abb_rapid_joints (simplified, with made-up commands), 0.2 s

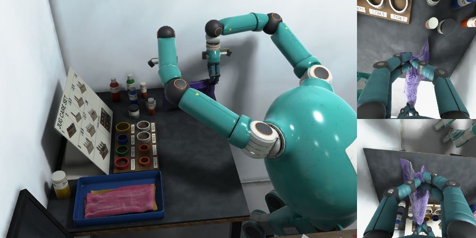R joints 144 55 -82 93 -64 95 108, 499 -61 183, 0 1 -100, -79 61 1, 0, tips 0 1 143, 12 17 146, -12 17 146. L joints 136 45 -75 60 -78 105 10, 619 93 183, 0 -1 -100, 80 -61 1, 0, tips 0 -2 143, 12 -17 146, -12 -18 145. Torso joints 304. Base. Camera -345 1166 1110, 51 -60 -61, -77 -63 -3
T_ROB_R: MoveAbsJ [144.1,55.0,-82.4,93.2,-64.4,95.4,108.2], v10, fine, tool0;
T_ROB_R: g_MoveTo 0.0;
T_ROB_R: Set_thumb [0.0,1.3,142.9];
T_ROB_R: Set_index [11.5,16.9,145.6];
T_ROB_R: Set_middle [-11.5,16.5,145.9];
T_ROB_L: MoveAbsJ [136.4,44.8,-75.0,60.1,-77.7,104.7,10.2], v10, fine, tool0;
T_ROB_L: g_MoveTo 0.0;
T_ROB_L: Set_thumb [0.0,-1.6,143.2];
T_ROB_L: Set_index [11.5,-17.4,146.4];
T_ROB_L: Set_middle [-11.5,-17.9,145.5];
Set_torso [304.3];
Set_base [0.0,0.0,0.0];

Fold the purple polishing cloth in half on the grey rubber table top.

T_ROB_R: MoveAbsJ [144.7,55.2,-81.2,92.2,-63.8,97.3,103.5], v80, fine, tool0;
T_ROB_R: Set_thumb [0.0,9.4,138.5];
T_ROB_R: Set_index [11.5,8.9,142.7];
T_ROB_R: Set_middle [-11.5,8.3,142.8];
T_ROB_L: MoveAbsJ [137.4,46.7,-74.5,63.1,-76.6,105.7,16.3], v100, fine, tool0;
T_ROB_L: Set_thumb [0.0,-10.3,138.1];
T_ROB_L: Set_index [11.5,-6.4,142.4];
T_ROB_L: Set_middle [-11.5,-11.0,143.4];
